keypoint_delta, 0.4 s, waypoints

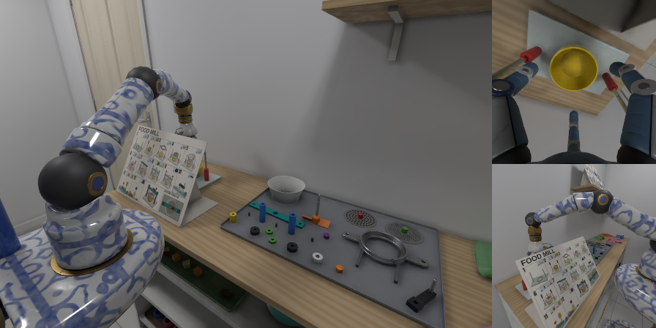R -260 377 1045, 3 100 4, -71 -1 70, 118, tips 0 -67 147, 59 33 147, -58 33 147. Base. Camera 504, 0 38 92, 100 0 0

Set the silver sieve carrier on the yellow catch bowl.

R508423495504499496498500502t500499500i500500500m499501500 B500500500
